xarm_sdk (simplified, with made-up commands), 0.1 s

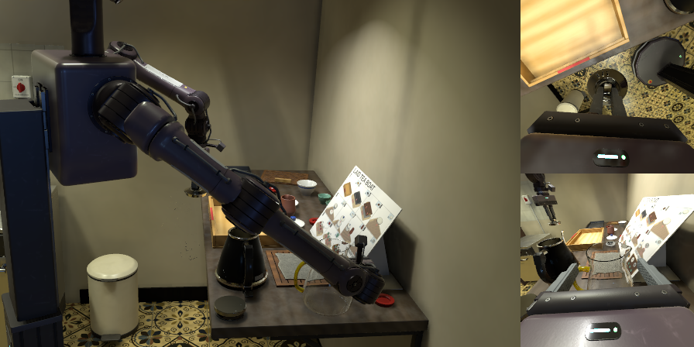R 601 -304 1022, 38 91 -17, 92 -39 0, 110. L 479 300 1052, 0 0 -100, -80 -60 0, 13. Base. Camera -252 -1192 1640, 53 79 -31, 84 -54 6
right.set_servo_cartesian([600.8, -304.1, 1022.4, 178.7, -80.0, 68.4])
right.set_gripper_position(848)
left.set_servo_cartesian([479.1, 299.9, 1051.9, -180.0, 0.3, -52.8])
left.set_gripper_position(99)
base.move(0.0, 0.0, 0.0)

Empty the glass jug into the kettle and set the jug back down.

right.set_servo_cartesian([587.3, -330.0, 1029.1, 179.4, -79.3, 67.7])
left.set_servo_cartesian([479.3, 300.1, 1052.0, -180.0, 0.2, -52.8])
left.set_gripper_position(0)
base.move(0.0, 0.1, 0.0)
